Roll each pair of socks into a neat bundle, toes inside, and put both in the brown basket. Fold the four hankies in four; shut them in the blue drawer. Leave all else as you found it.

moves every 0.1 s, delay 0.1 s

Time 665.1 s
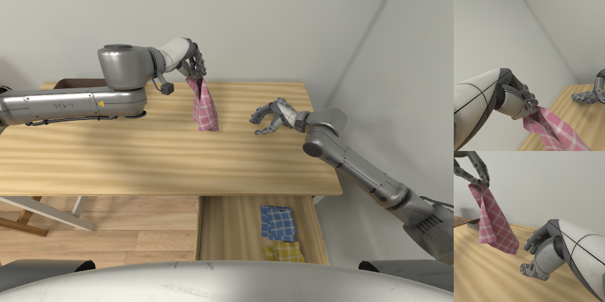C556 R524628363429570499479481596030t515528634i525574635m506573635r489574631e619615271 L478586379532585542448553433000t517457635i526445636m506446637r489448632e368558303 E500556

R494498501497501506500 L501499502500511500500t502482494
R494497500497501506500 L501499501500511499500t502482494
R494497500497501506500 L501499501500511499500t502482494
R494498501497502506500 L502499501500511500500t502483494
R494498501497502506500 L502500502500510500500t502483494
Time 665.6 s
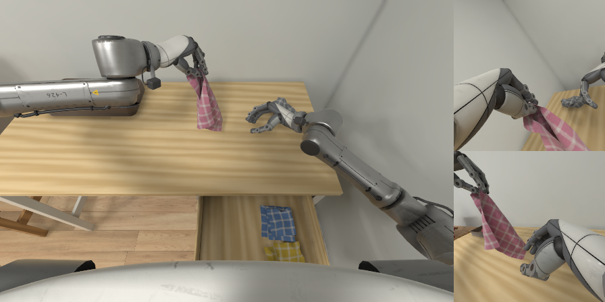C556 R520627364421562496483484597030t515528634i525574635m506573635r489574631e617618271 L480586380541585534436553445000t517457635i527444636m506446637r489448632e368552303 E500556

R494498500497501506500 L502499502500510500500t502483494
R494498500497501506500 L502499502500511500500t502483494
R494497501497501506500 L502499502500511500500t502483494
R494497501497501506500 L502499502500510500500t502483494
R494498501498501505500 L502499502500510500500t502483494
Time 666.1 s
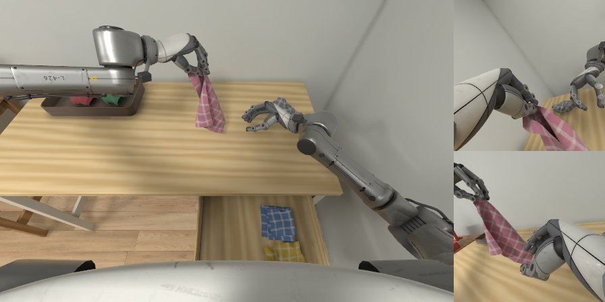C556 R516626365415552494487488598030t515528634i525574635m506573635r489574631e613620271 L481586381547585526426553459000t517457635i527444636m506446637r489448632e370541306 E500556

R494498500497501505500 L502499501500511500500t502483494
R494498500497501506500 L502499501500511500500t502483494
R494498500497502506500 L502499502500511500500t502483494
R494498501497502506500 L502499502500511501500t502483494e515488512
R494497501497501506500 L502499501500510501500t502483494
